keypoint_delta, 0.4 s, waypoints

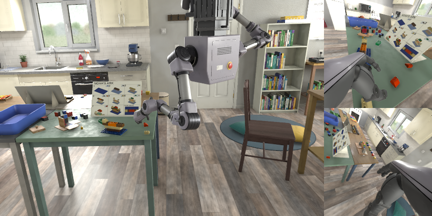R 392 103 1851, 0 100 0, -62 0 78, 96, tips 15 -12 123, 26 105 124, 5 106 125, -16 106 122, -40 102 103. L -149 579 1526, 21 73 65, 98 -12 -19, 34, tips 15 -12 124, 23 -80 125, 5 -43 74, -11 -40 66, -27 -38 59. Base. Camera 668, -1 31 95, 100 3 0

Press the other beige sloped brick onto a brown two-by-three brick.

R500500500 L536546453477500516467501498t500500500i500500500m500499499r500500500l500500500 B500500500
